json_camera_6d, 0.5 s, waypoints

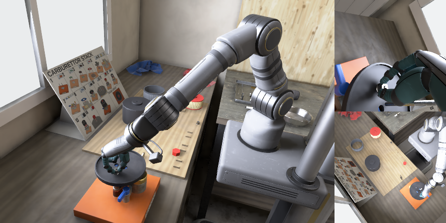R -138 152 643, -11 77 63, -99 -4 -12, 0, tips 12 28 104, 19 45 104, 5 37 60. Base. Camera 1430, 9 -87 -49
{"arm": {"position": [-0.138, 0.152, 0.643], "rotation": [0.065, 0.642, -0.764, -0.992, -0.042, -0.120], "gripper": 0.000, "thumb": [0.012, 0.028, 0.104], "index": [0.019, 0.045, 0.104], "middle": [0.005, 0.037, 0.060]}, "base": [0.000, 0.000, 0.000]}

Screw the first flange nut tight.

{"arm": {"position": [-0.137, 0.154, 0.643], "rotation": [0.065, 0.642, -0.764, -0.992, -0.040, -0.118], "gripper": 0.000, "thumb": [0.013, 0.033, 0.104], "index": [0.014, 0.044, 0.106], "middle": [0.005, 0.036, 0.062]}, "base": [0.000, 0.000, 0.000]}
